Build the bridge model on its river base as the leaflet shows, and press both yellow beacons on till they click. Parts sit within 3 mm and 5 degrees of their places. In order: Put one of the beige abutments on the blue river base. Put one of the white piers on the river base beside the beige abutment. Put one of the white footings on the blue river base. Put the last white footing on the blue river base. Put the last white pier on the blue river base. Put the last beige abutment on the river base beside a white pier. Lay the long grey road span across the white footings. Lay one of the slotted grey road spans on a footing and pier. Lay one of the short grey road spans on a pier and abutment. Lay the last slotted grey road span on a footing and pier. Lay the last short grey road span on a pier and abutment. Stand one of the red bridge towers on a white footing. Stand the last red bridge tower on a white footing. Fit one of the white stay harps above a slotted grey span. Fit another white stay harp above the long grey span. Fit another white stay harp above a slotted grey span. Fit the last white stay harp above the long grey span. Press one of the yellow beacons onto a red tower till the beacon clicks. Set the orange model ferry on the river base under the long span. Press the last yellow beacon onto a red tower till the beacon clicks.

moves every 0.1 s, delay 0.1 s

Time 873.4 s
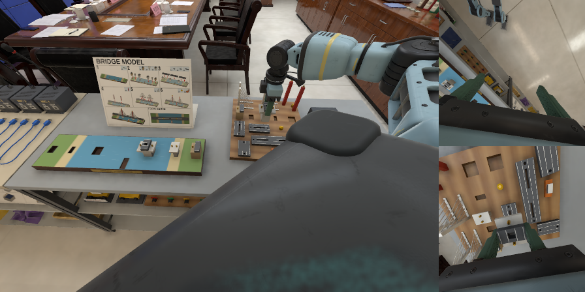C551 R543609389500600501493501400050e597539336 L395551242499600501422500438110e373525173 E462551

R443495474
R444498473499499500500
R444496475e466495514
R444496474500499500500e460494514
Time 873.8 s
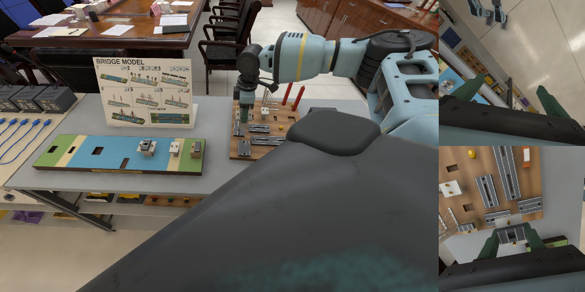C551 R518608378500600500494500400050e585538342 L394551242499600501422500438110e373525173 E462551

R444496474e458495512
R443497475e455497510
R443498475500499501500e453497507
R444498474e451498504
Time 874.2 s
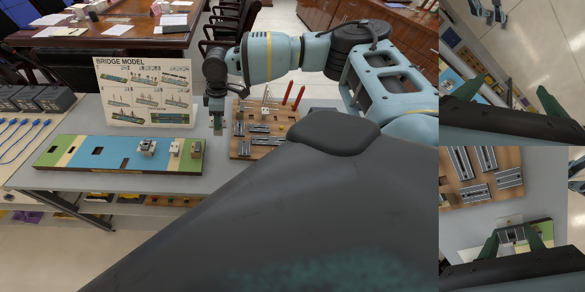C551 R493606366500600500495500400050e566536347 L395551242499600501422500438110e373525173 E462551

R445498475500499500500e450499501
R450501477e452503499
R457500480e459502496
R468499485500499501500e470500495
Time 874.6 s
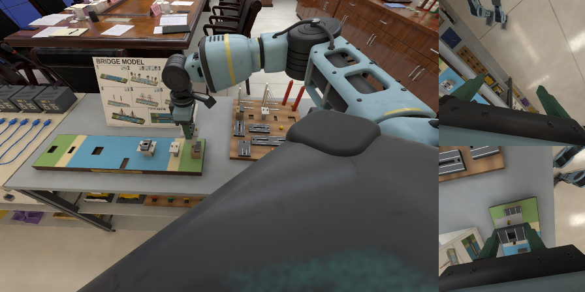C551 R469606355500600500496500400050e544535348 L395551242499600501422500438110e374525173 E462551

R477499490
R484501493
R489500495
R494499497
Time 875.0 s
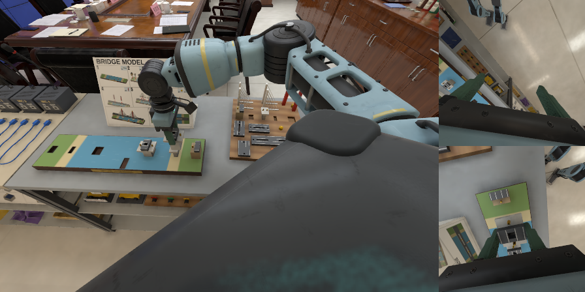C551 R458607350500600500497500400050e533536346 L394551242499600501422500438110e373525173 E462551

hold
hold
hold
B502501500
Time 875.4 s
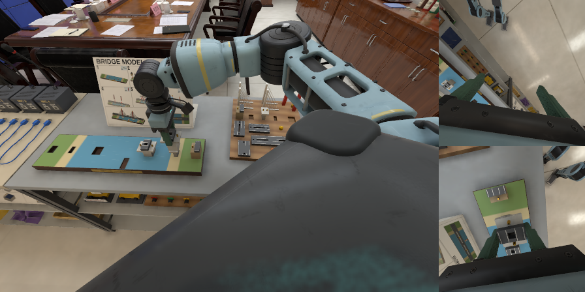C551 R456607349499600500497500400050e532537346 L394551242499600501422500438110e373525173 E462551

B506505500
B512511500
B519517499
B526522499
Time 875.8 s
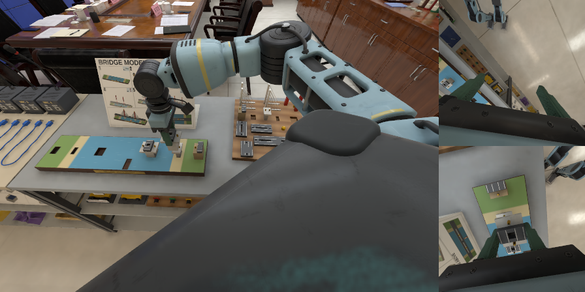C551 R456606349499600500497500400050e532537346 L394551242499600501422500438110e374525173 E462551

B531526499
B535529499
B538532499
B541534499
